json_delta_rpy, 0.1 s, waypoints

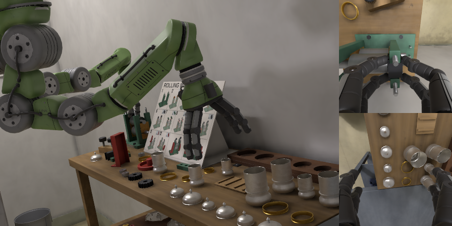R 380 -499 184, 14 -15 -98, 99 1 14, 126, tips 18 -74 147, 18 74 147, -18 74 147, -18 -74 147. L 611 473 137, 0 5 -100, 3 100 5, 19, tips 18 16 146, 18 -19 145, -18 -18 145, -18 18 146. Base. Camera -186 -1307 430, 48 86 -16, 85 -50 -17

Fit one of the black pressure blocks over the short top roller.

{"right": {"position": {"x": 0.1, "y": -0.1, "z": -0.1}, "rotation": {"roll": -0.2, "pitch": 0.2, "yaw": 0.0}, "index": {"index_x": 0.0, "index_y": -0.1, "index_z": 0.0}, "middle": {"middle_x": 0.0, "middle_y": -0.1, "middle_z": 0.0}, "ring": {"ring_x": 0.0, "ring_y": 0.1, "ring_z": 0.0}}, "left": {"position": {"x": -0.5, "y": 0.5, "z": -1.4}, "rotation": {"roll": -0.7, "pitch": 0.3, "yaw": 0.0}, "grip": 0.16, "thumb": {"thumb_x": 0.0, "thumb_y": 1.1, "thumb_z": 0.0}, "index": {"index_x": 0.0, "index_y": -1.1, "index_z": 0.0}, "middle": {"middle_x": 0.0, "middle_y": -1.1, "middle_z": 0.0}, "ring": {"ring_x": 0.0, "ring_y": 1.1, "ring_z": 0.0}}, "base": {"forward": 0.1, "left": 0.5, "turn_left": 0.0}}
